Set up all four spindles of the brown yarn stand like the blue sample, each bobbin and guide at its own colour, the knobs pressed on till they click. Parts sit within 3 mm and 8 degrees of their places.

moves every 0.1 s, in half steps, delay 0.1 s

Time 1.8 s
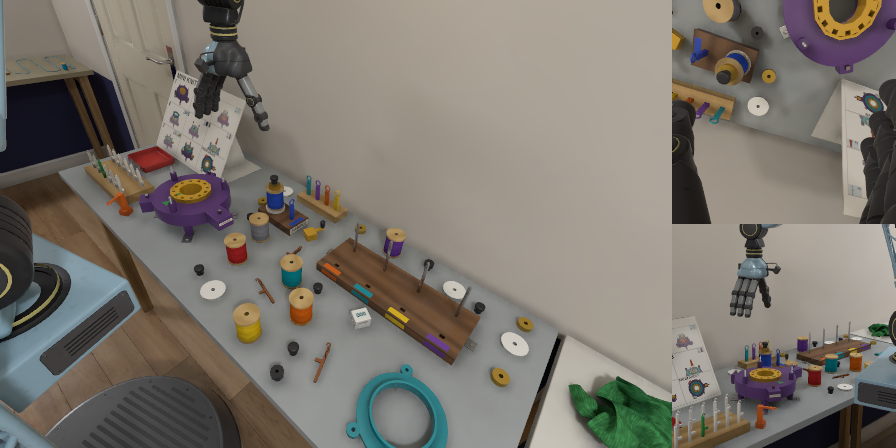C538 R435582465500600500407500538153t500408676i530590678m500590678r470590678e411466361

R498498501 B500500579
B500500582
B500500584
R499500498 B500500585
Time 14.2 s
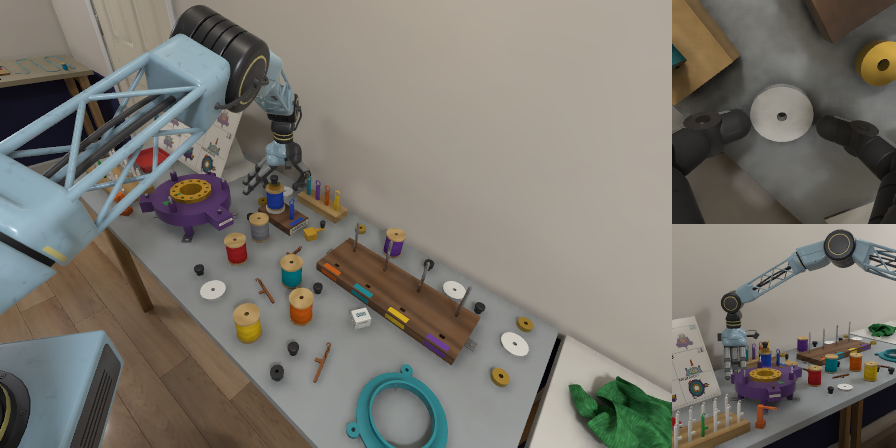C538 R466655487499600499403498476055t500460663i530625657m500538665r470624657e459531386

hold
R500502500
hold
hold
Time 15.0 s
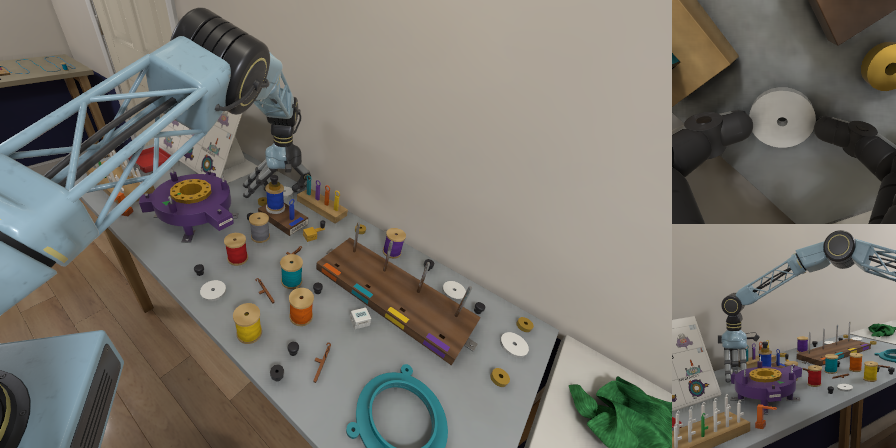C538 R466657487499600499403499476047t500464660i530625657m500534661r470624657e459531386

Rt500501498m500496499
Rt500501499m500495499
Rt500497503m500498499
R500498500t500500503i500496503m500496498r500496503
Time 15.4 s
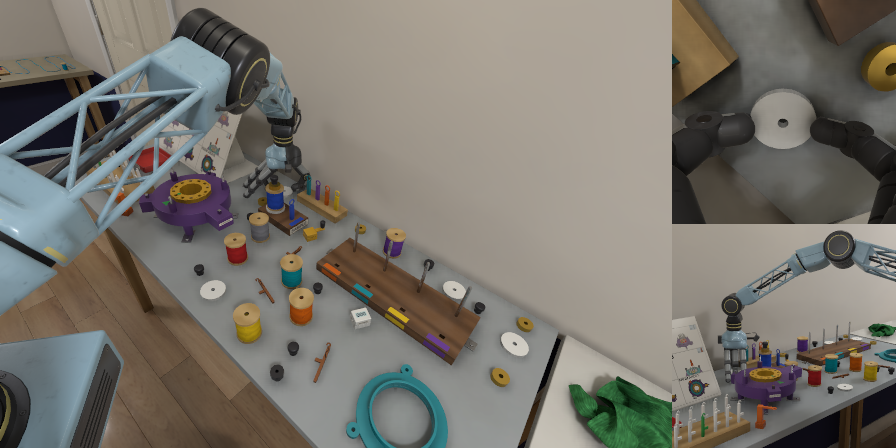C538 R466657487499600499403499476045t500464658i530625657m500531660r470624657e459531386

Rt500502502i500493506m500495498r500493506
R499496498t500504498i500493506m500494498r500493506
Ri500492506r500492506
R500498500i500492506r500492506
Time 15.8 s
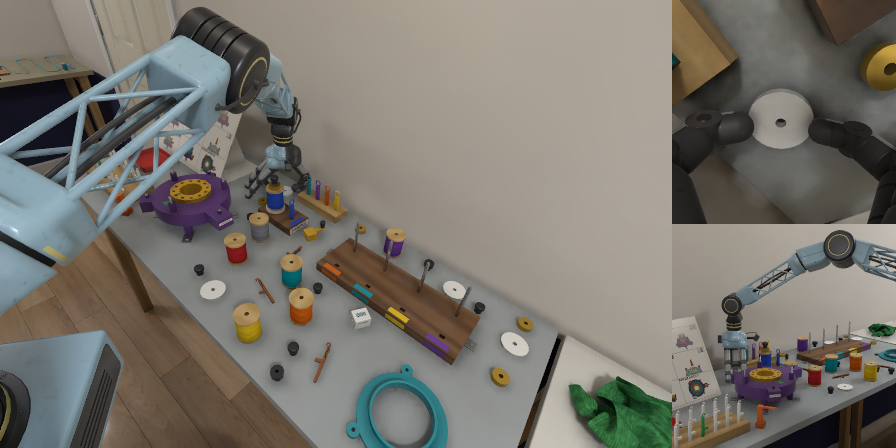C538 R466656487499600499403499476044t500463660i530618662m500530659r470618663e459531386

Ri500492506r500492506
Ri500492505r500492505
Ri500492505r500492505
Ri500492505r500492505
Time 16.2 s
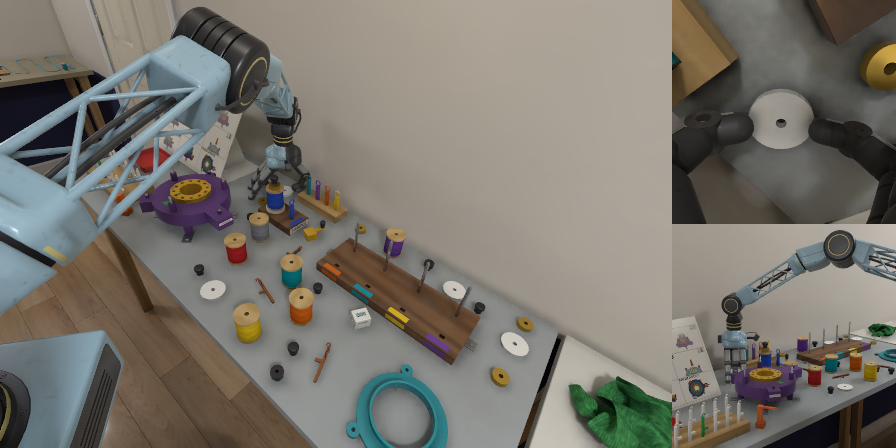C538 R466656487499600499403499476044t500463659i530609669m500530660r470608669e459531386

R500496500t500505498i500492505m500493498r500492504
R500486500t500507497i500492504m500489496r500494503
R502472499t500508497m500488496r500495502
R499444498i500496502r500495502
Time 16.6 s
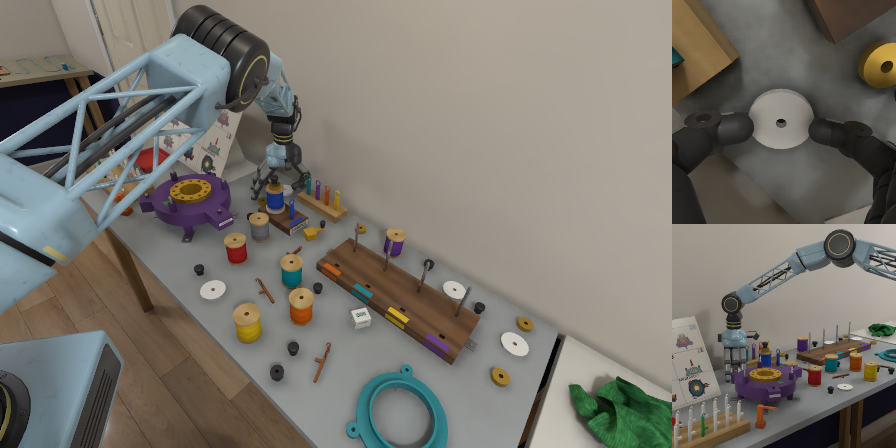C538 R466654487499600499403499476044t500463659i530600674m500530660r470600674e459530386

R499416498i500496502r500495502
R501390497e506436475
R506380491500502500500
R523382476500508500500
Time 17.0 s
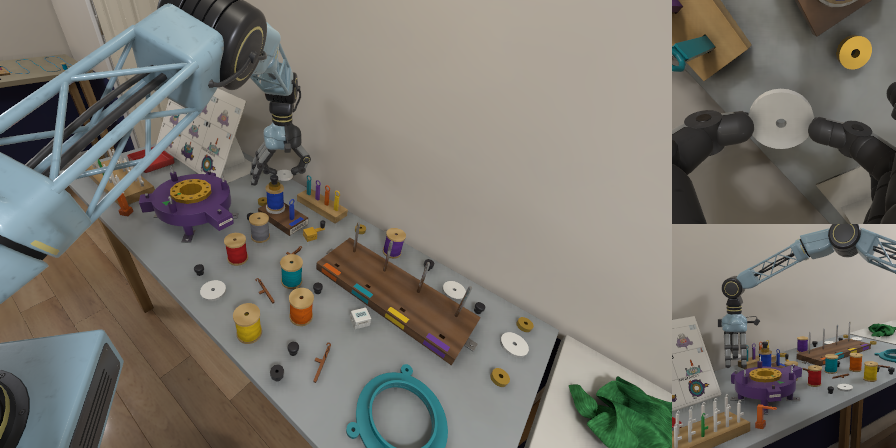C538 R467633487499600500403499476044t500463659i530595676m500530660r470595676e460517380

R536392456498514501500
R557414436498520501500
R570436420498524501500
R578462410498526501500
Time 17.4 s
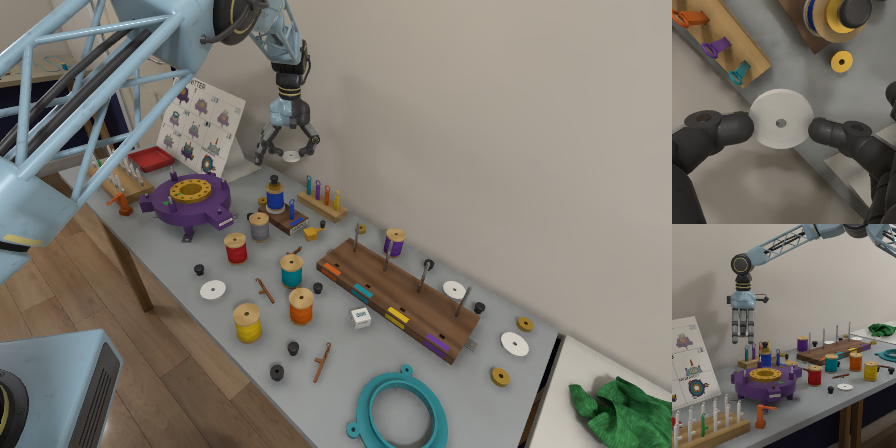C538 R475616477499600500401499486044t500463659i530595676m500530660r470595676e462504372

R581476407498528501500
R581488404498530501500
R583492403498530501500
R583494403498530501500
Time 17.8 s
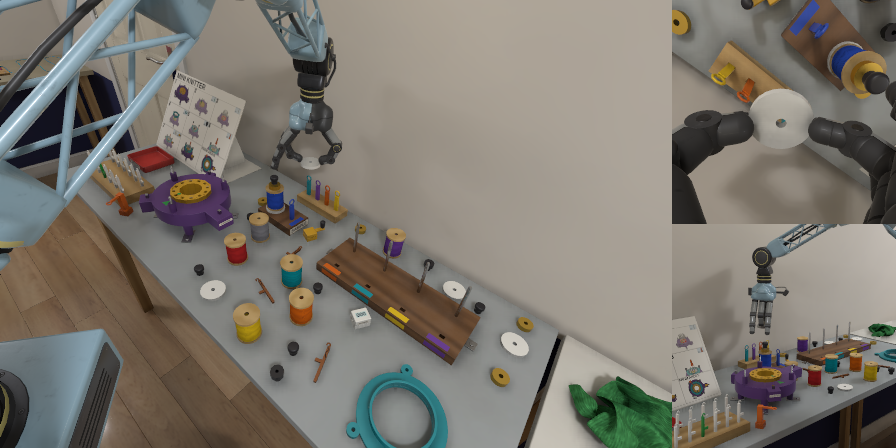C538 R491612458499600500400499506044t500463659i530595676m500530660r470595676e469490359

R584494404498530501500
R584492404498530501500
R586492403497530499500
R584492404499528498500
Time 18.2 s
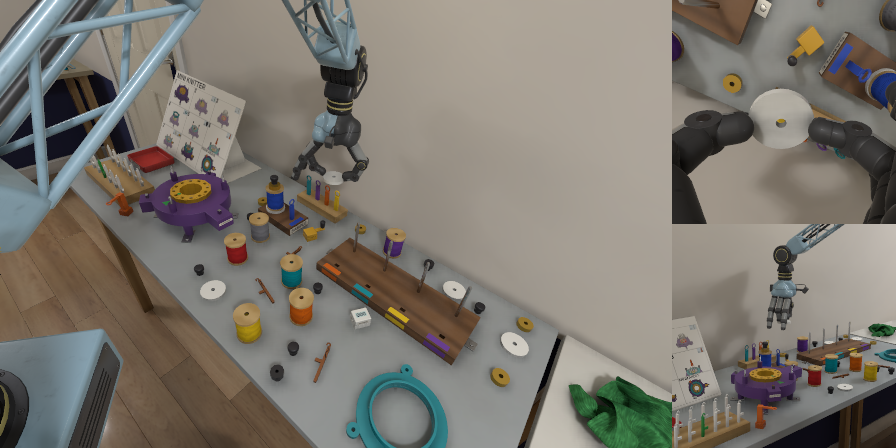C538 R510610436499600500405499530044t500463659i530595676m500530660r470595676e475480344

R581494404500528500500
R583494403500530500500
R583494403498530501500
R582498406497530499500
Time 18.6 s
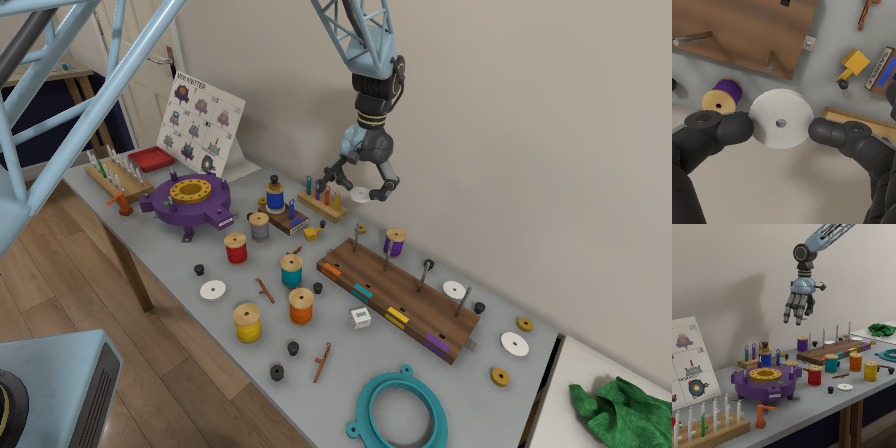C538 R527609417499600500413499549044t500463659i530595676m500530660r470595676e479475333

R578504410498528501500
R569522421500524500500
R555542437499518498500
R532554461497512499500
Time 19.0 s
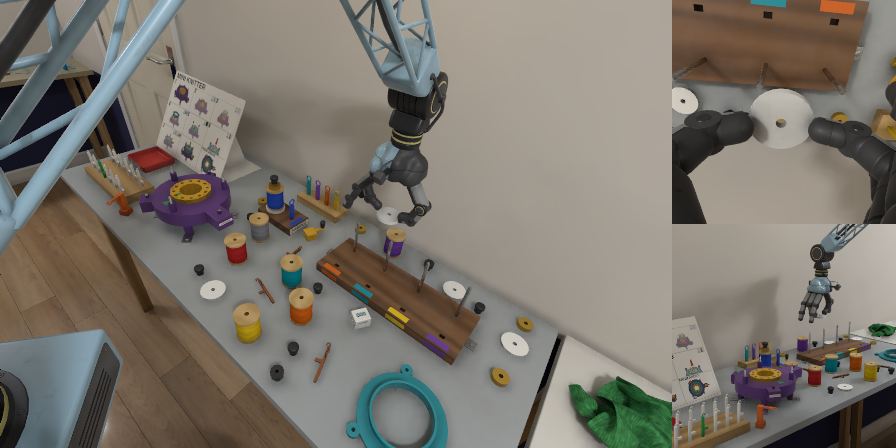C538 R541613400499600500423499563044t500463659i530595676m500530660r470595676e484475326

R517550482
R506540494500502500500
R502524499
R497510499
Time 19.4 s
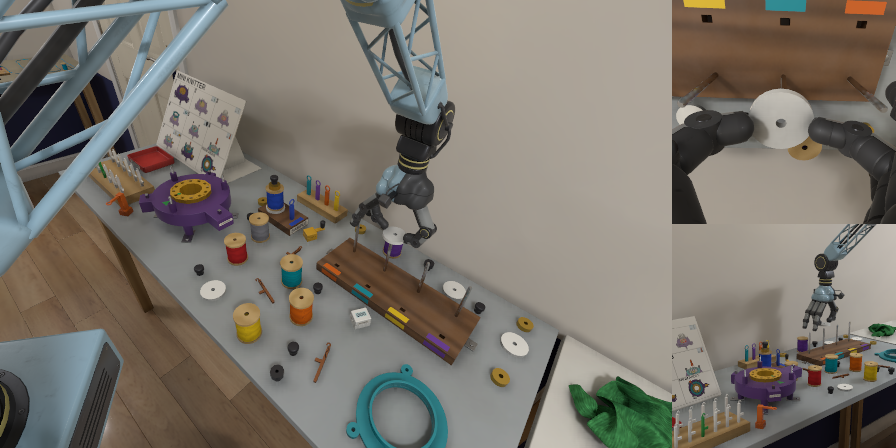C538 R544622398498600500424499565044t500463659i530595676m500530660r470595676e488479328

hold
R500500500
hold
R500500500
R496504500
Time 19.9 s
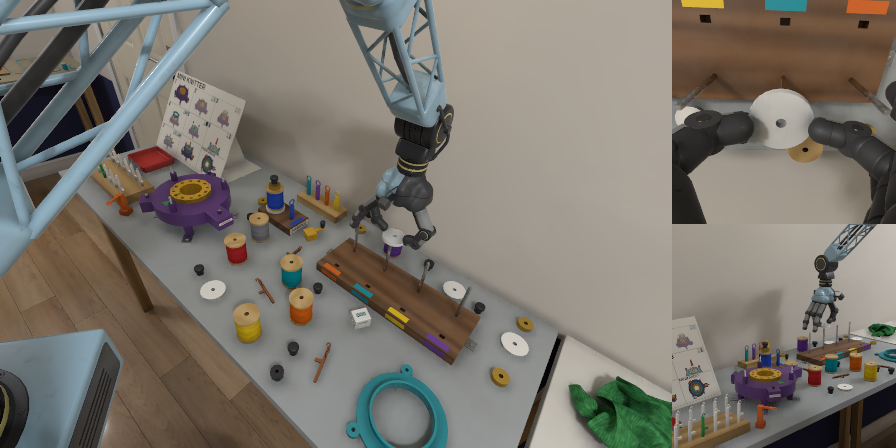C538 R544622398499600500424499565044t500463659i530595676m500530660r470595676e488479328

R493508500502500499500
R494510499
R498508497
R499508498
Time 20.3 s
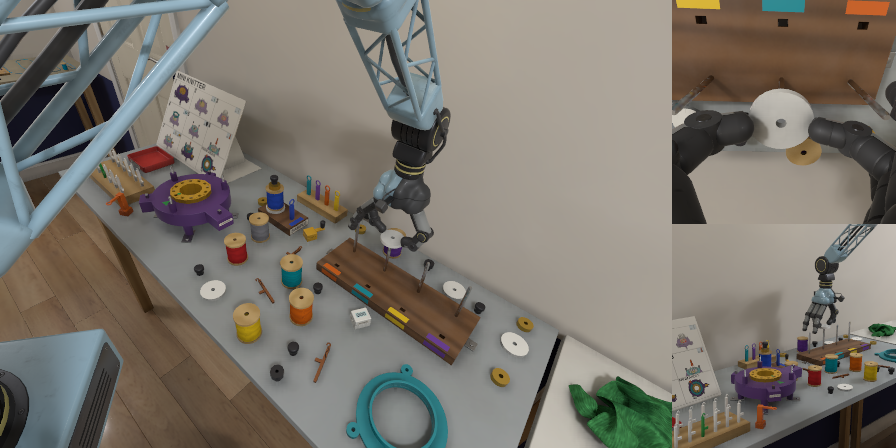C538 R543624398499600501424499565044t500463659i530595676m500530660r470595676e487479328

R500508500
R500508500
R500508500m500487494
R500506500
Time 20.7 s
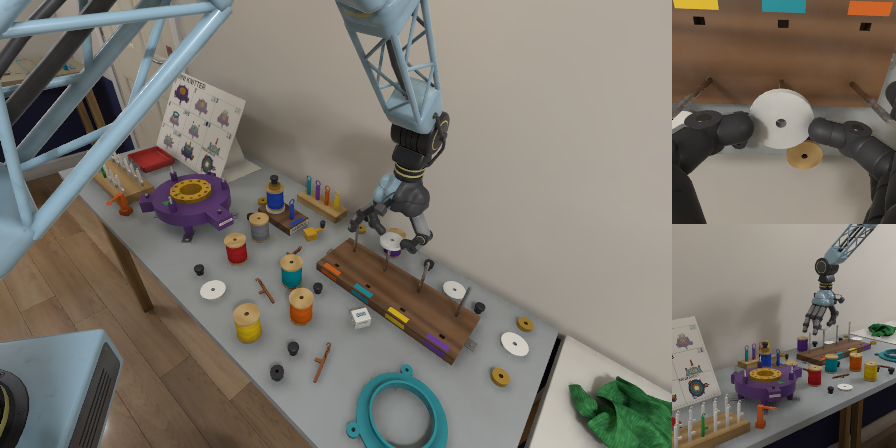C538 R543626398499600501424499565044t500463659i530595676m500530660r470595676e488480329

hold
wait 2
R500508500
R500522500501500502500
R500544500
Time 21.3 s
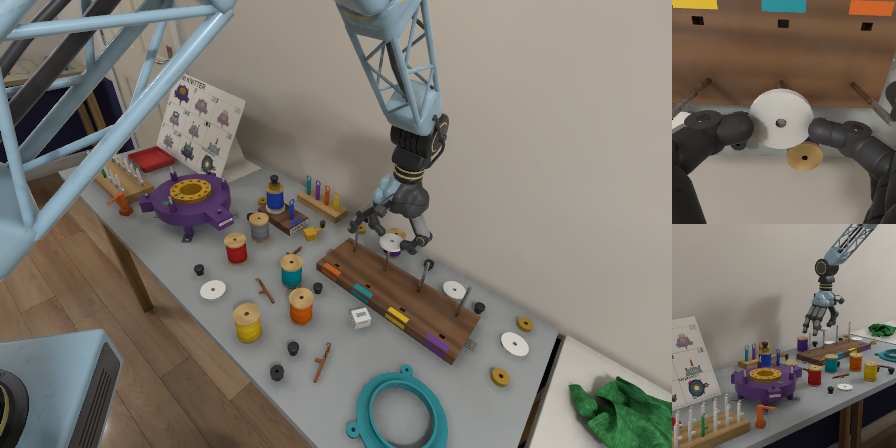C538 R543626398499600501424499565044t500463659i530595676m500530660r470595676e488480329

R500562500502500503500
R500572500
R500572500
R500560500503500501500
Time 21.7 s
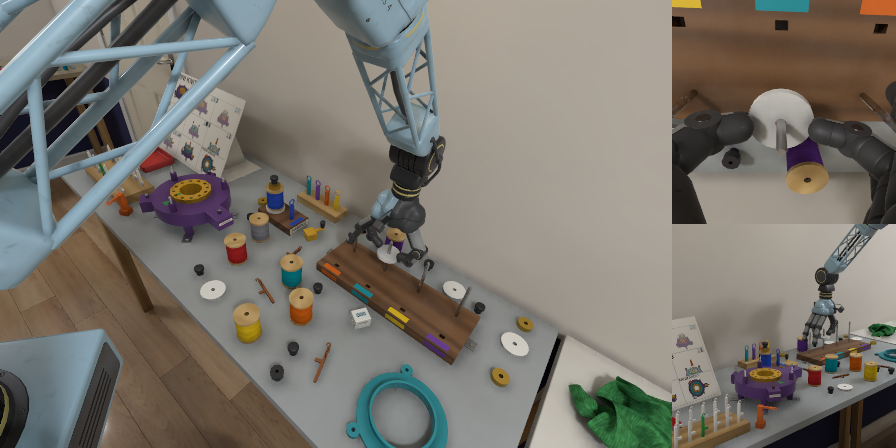C538 R543638398497600501424497565044t500463659i530595676m500530660r470595676e493486331

R500548500
R502532499503500501500
R500520500
R500508500
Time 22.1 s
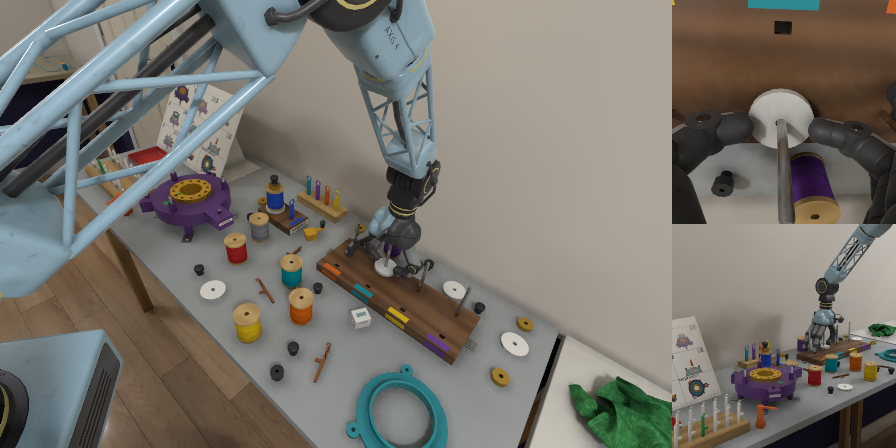C538 R543649398496600503424495565044t500463659i530595676m500530660r470595676e498493334

hold
hold
hold
Rt500504499m500494498
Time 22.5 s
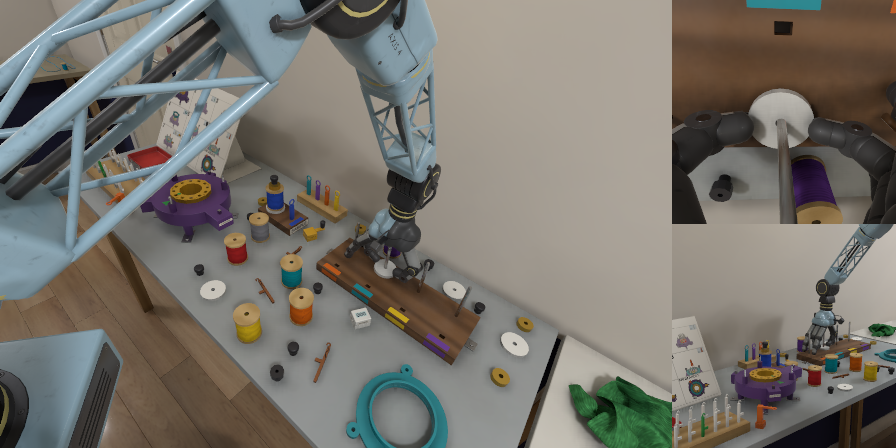C538 R543649398496600503424495565044t500463659i530595676m500530660r470595676e498493333

R500498500t500499500i500500501m500499500
Rt500499501i500500501m500501500
R500496500i500499500
Rt500499502i500502499m500502500
R500496500t500498503i500502499m500502500
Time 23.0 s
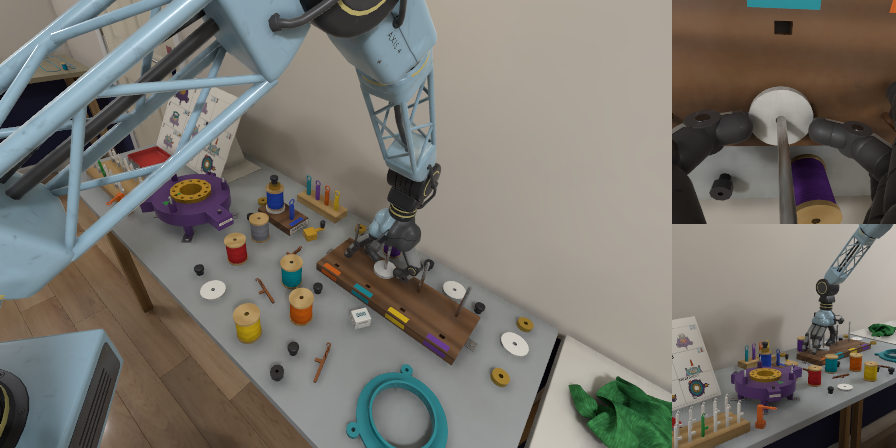C538 R543649398496600503424495565046t500462660i530595677m500531660r470595676e498493333

R500496500t500497506i500502499m500505502r500502499
R500494500t500498504i500513492m500506506r500514493
R500484500t500500501i500519488r500520489
R500472500i500520487r500517490
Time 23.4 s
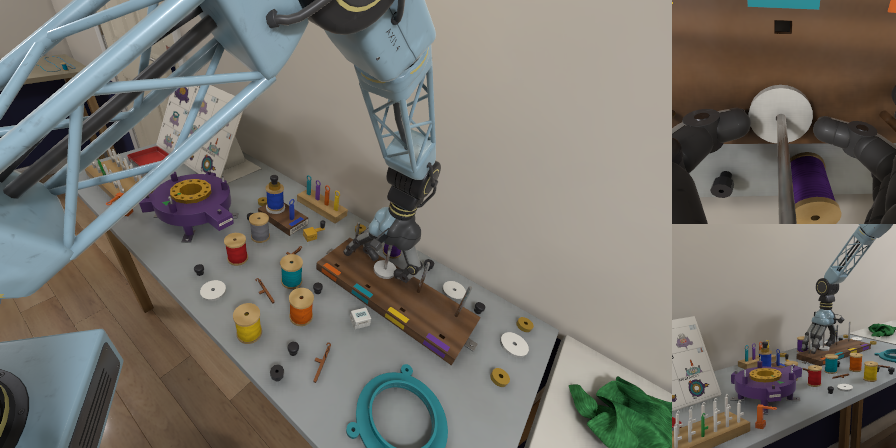C538 R543648398496600503424495565054t500459665i530603673m500536664r470602672e497492333

R499446498i500515489m500501501r500516489
R496424498i500510492r500511491
R496400500r500508493
R489390498498498501500t500500499i500504497r500503497
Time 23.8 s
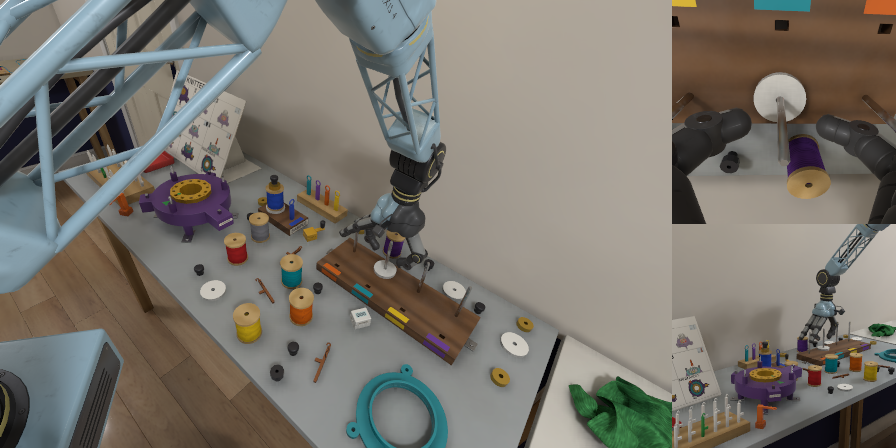C538 R542633397497600503424495565055t500460664i530622659m500538666r470620661e492483329

R465394494498492501500i500502498r500503497e457438458
R435412487498486501500r500503497
R406450482498480501500r500503497
R390486480498476501500i500504496r500503497
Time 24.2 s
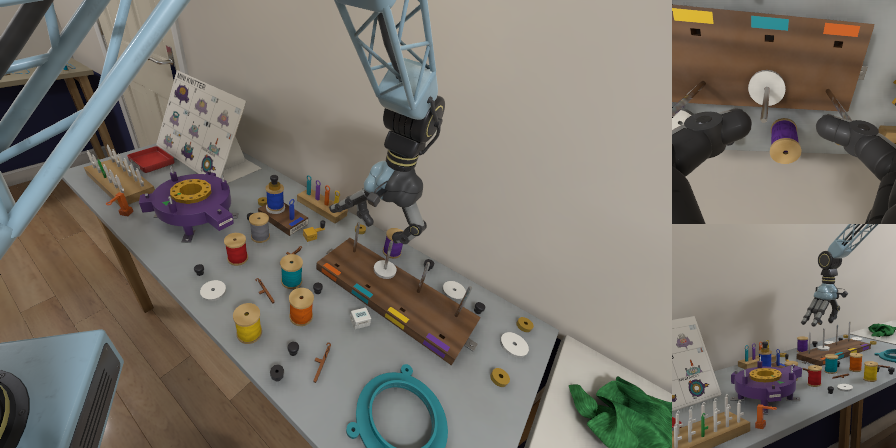C538 R531615395497600503419496558055t500460664i530621661m500538666r470618663e482470321

R383518479498476501500i500505496r500507494
R385530478497476499500
R385538478499476498500
R387540479500474500500i500501499
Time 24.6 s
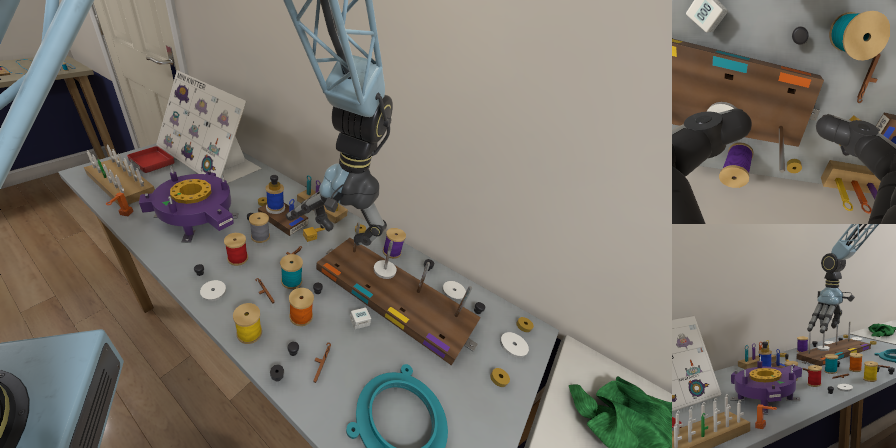C538 R510619391497600501411497545055t500460664i530624657m500538666r470623659e475466320

R386540477498476501500
R387538479498476501500
R386540480500476500500
R387540479500476500500
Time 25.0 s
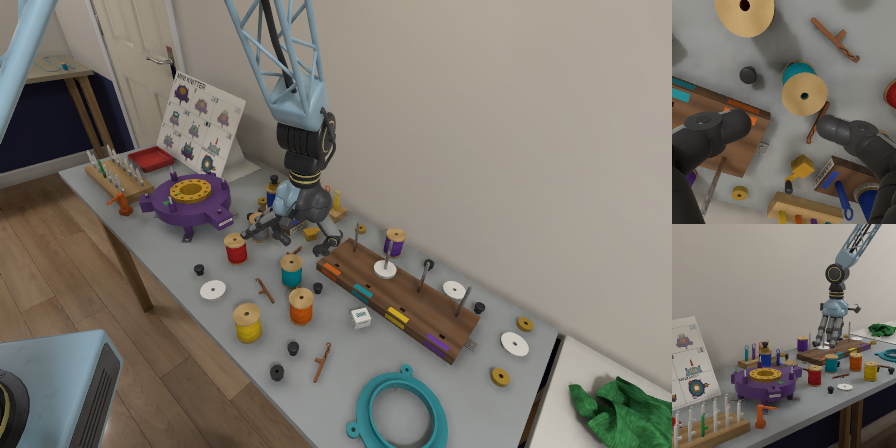C538 R484628387497600500404497527055t500460664i530625657m500538666r470625657e466462324

R389540478500476500500
R387538479499476498500
R390538480500476500500
R391536481500476500500
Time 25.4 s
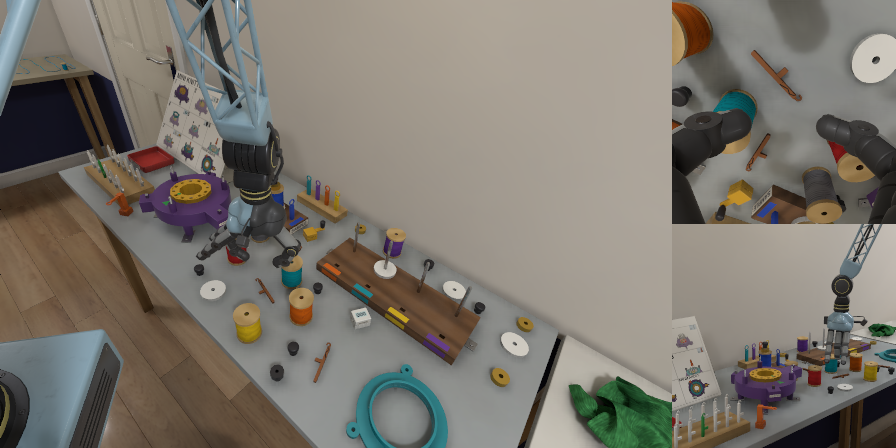C538 R462636382499600500401499510055t500460664i530625657m500538666r470625657e457462332

R403534481500478500500
R414528483500482500500
R432522486500486500500
R449518490498488501500
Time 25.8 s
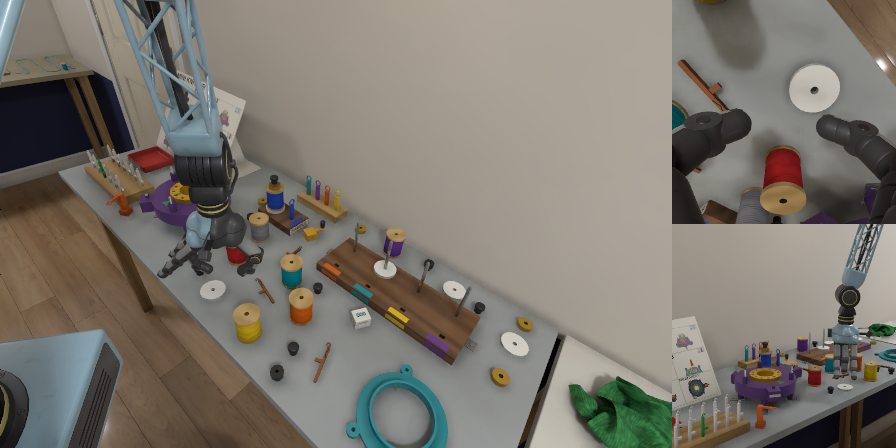C538 R445642379499600500400499498055t500460664i530625657m500538666r470625657e449463338

R465514494498492501500
R478508495500496500500
R489502498
hold
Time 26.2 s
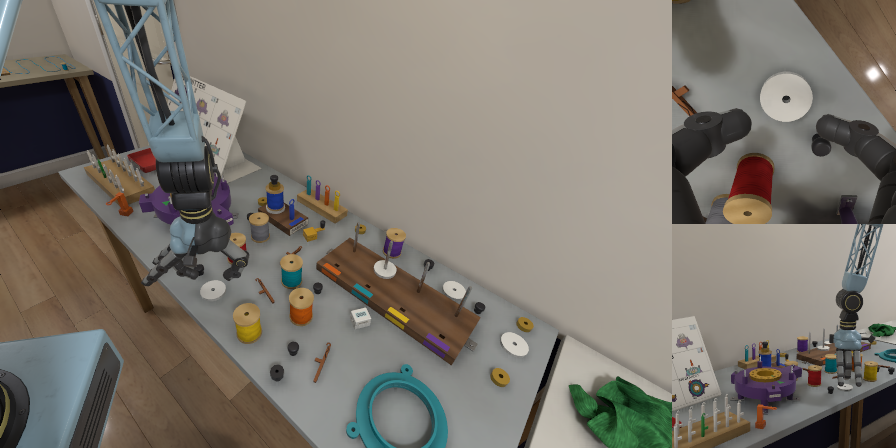C538 R439644378499600500400499493055t500460664i530625657m500538666r470625657e443464343

hold
hold
R500508500
R500518500498498501500
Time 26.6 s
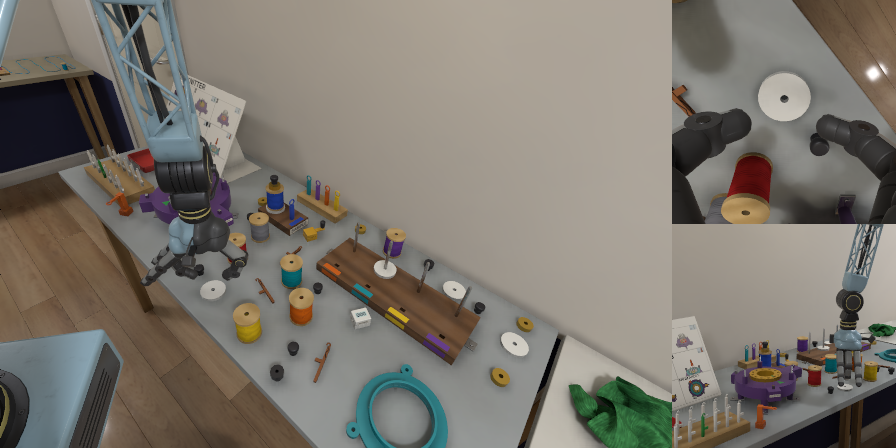C538 R439645378499600500400499493055t500460664i530625657m500538666r470625657e443464343

R497532499
R497540499
R497542499
R500536500
